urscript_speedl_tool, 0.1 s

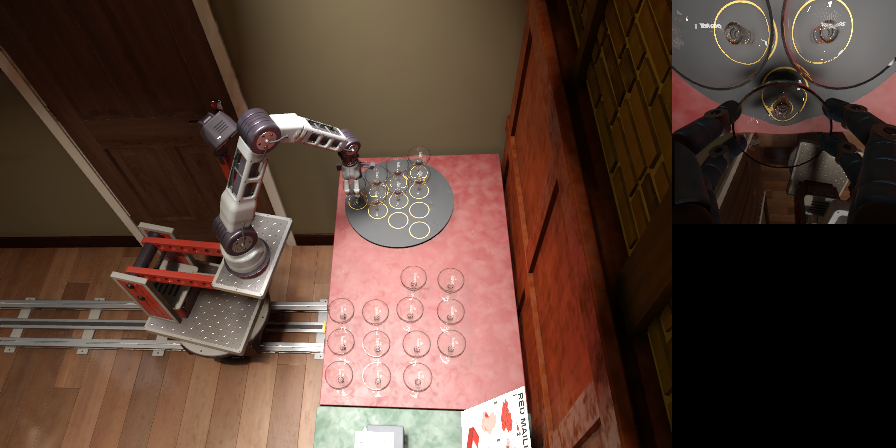R -162 1728 1349, 0 100 3, -8 3 -100, 73, tips 19 -46 146, 18 43 147, -18 43 147, -18 -46 147. Base. Camera 1852, -11 82 56, 99 13 0

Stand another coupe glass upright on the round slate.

speedl(in_tool([0.000, 0.001, 0.010, 0.00, 0.00, 0.00]), a=5)
rq_move(138)
set_thumb([0.000, 0.000, 0.000])
set_index([0.000, 0.000, 0.000])
set_middle([0.000, 0.000, 0.000])
set_ring([0.000, 0.000, 0.000])
set_base([0.000, 0.000, 0.00])
